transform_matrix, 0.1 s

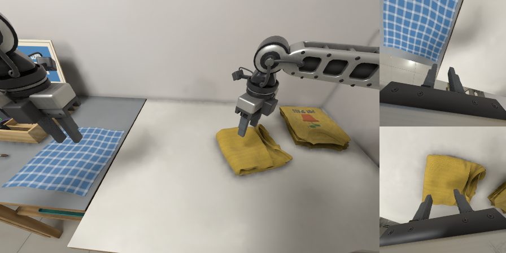R 408 -260 918, 0 -4 -100, 47 -88 4, 53. L 407 205 981, 0 0 -100, -21 -98 0, 28. Base. Head -12 43. Camera 121 -17 1229, 72 -15 -68, -21 -98 0
right matrix: 0.881 0.472 0.003 0.408 0.472 -0.881 -0.038 -0.260 -0.016 0.035 -0.999 0.918; gripper: 0.053
left matrix: 0.977 -0.212 -0.003 0.407 -0.212 -0.977 0.000 0.205 -0.003 0.000 -1.000 0.981; gripper: 0.028
base: 0.000 0.000 0.000
head: -0.210 0.749

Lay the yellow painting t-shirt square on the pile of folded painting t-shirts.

right matrix: 0.940 0.341 0.004 0.405 0.341 -0.938 -0.064 -0.240 -0.018 0.061 -0.998 0.901
left matrix: 0.977 -0.212 -0.003 0.407 -0.212 -0.977 0.000 0.205 -0.003 0.001 -1.000 0.981
base: 0.000 0.000 0.001
